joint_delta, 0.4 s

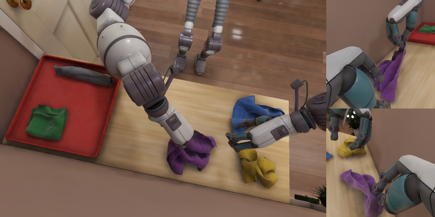R joints 89 32 -43 85 67 -74 -12, 877 -124 152, 4 5 -100, 67 74 7, 0, tips 21 62 148, 39 62 153, 6 63 153. L joints 111 45 -85 88 104 -44 1, 833 85 145, -14 -34 -93, -77 63 -11, 44, tips 21 -26 153, 30 -90 155, 6 -90 154. Torso joints 400. Base. Camera 980 -177 765, -29 -1 -96, -14 99 3

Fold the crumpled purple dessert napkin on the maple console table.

R504516507558465487580500t504520489i491483492m501492496 L474519512525541557564501t500500500i500500500m500500500
